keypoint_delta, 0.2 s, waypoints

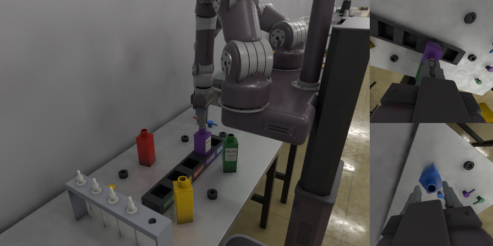R 77 518 1405, 0 100 0, 99 0 11, 56. L 58 495 952, -1 100 0, 40 0 92, 14. Base. Camera 688, -1 46 89, 100 3 0

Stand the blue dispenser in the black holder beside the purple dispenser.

R500513500500500500500500500 L500506500494500487506500513 B500500500
